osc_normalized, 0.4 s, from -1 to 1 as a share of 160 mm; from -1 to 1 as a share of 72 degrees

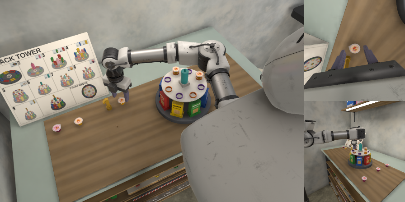R 763 185 59, 0 0 -100, -77 -64 0, 54. Base. Camera 82 297 862, 58 -22 -78, -42 -91 -6

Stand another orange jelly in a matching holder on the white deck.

[-0.013, 0.008, -0.127, 0.000, 0.000, 0.000, 0.01, 0.000, 0.000, 0.000]
